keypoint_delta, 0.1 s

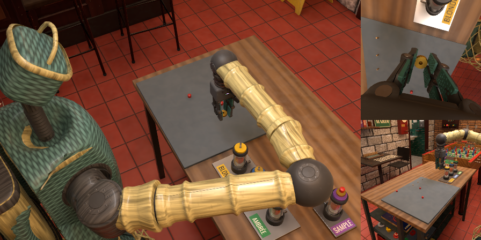R 75 1100 975, 0 100 1, -92 0 -38, 25. Base. Camera 2124, -6 76 65, 100 7 0

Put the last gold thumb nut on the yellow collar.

R514485464490501499511501496 B500500500
